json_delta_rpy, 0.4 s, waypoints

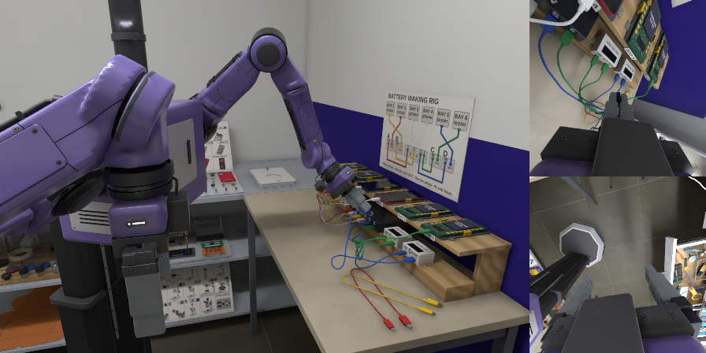R 279 -359 315, 0 0 -100, 42 -91 0, 94. L 551 306 168, 71 -19 -68, 52 -51 69, 7. Base. Camera 479 -655 556, -22 93 -30, 97 22 -1

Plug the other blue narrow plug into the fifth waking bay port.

{"right": {"position": {"x": -0.1, "y": -0.7, "z": -0.4}, "rotation": {"roll": 0.1, "pitch": 0.1, "yaw": -0.6}}, "left": {"position": {"x": 36.8, "y": 11.1, "z": -10.9}, "rotation": {"roll": -27.6, "pitch": -25.6, "yaw": 8.0}, "grip": 0.00}}
